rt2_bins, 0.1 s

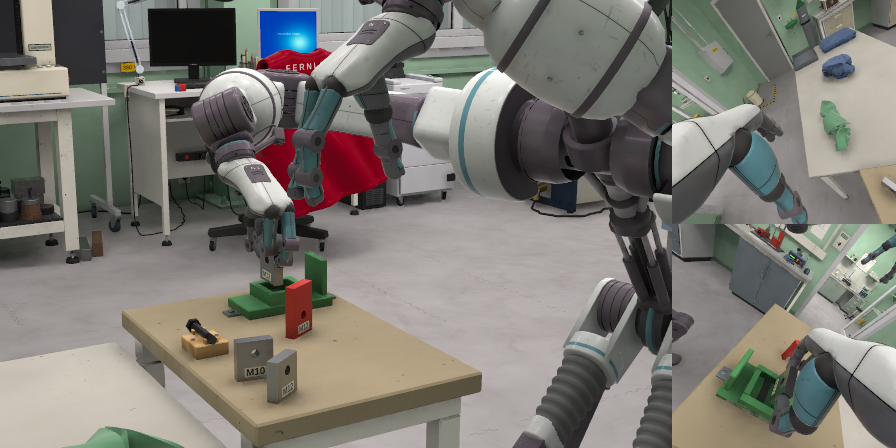R 558 -325 74, 0 0 -100, 31 95 0, 27, tips 24 26 134, 25 89 135, 8 56 79. L 859 109 319, 0 0 -100, -100 0 0, 119, tips 22 14 152, 30 -130 154, 6 -130 154. Camera 1656 807 524, -72 -65 -24, -67 74 0

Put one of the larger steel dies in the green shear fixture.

0 128 128 127 128 128 128 230 128 128 128 128 128 128 128 128 128 128 128 128 128 128 128 0 128 128 128 128 128 128 128 128 128
